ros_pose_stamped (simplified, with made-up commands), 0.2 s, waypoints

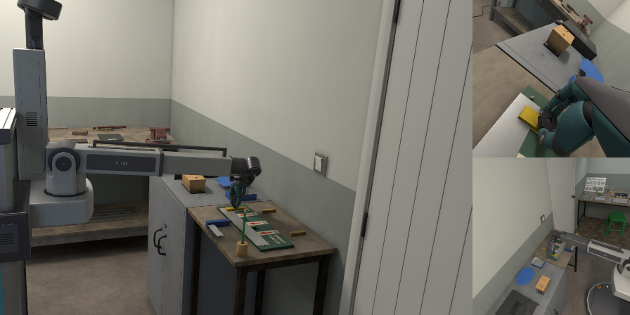R 765 17 47, -1 0 -100, -1 100 0, 26, tips 15 26 121, 24 67 123, 6 68 122, -8 30 74, -17 31 65. Base. Camera -11 -1730 739, 39 89 -24, 92 -38 7
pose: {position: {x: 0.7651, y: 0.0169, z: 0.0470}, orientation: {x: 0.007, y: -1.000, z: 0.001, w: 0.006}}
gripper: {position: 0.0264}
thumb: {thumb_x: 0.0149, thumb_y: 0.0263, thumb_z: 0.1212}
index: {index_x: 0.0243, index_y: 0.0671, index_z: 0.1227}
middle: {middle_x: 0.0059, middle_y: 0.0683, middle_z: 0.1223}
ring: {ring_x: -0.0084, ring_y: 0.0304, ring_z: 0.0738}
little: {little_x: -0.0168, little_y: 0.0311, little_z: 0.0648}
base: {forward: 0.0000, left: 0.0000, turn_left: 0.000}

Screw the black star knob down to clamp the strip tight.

pose: {position: {x: 0.7658, y: 0.0174, z: 0.0481}, orientation: {x: -0.230, y: -0.973, z: 0.003, w: 0.002}}
gripper: {position: 0.0114}
thumb: {thumb_x: 0.0169, thumb_y: 0.0417, thumb_z: 0.1167}
index: {index_x: 0.0223, index_y: 0.0585, index_z: 0.1212}
middle: {middle_x: 0.0059, middle_y: 0.0606, middle_z: 0.1198}
ring: {ring_x: -0.0083, ring_y: 0.0294, ring_z: 0.0698}
little: {little_x: -0.0158, little_y: 0.0305, little_z: 0.0608}
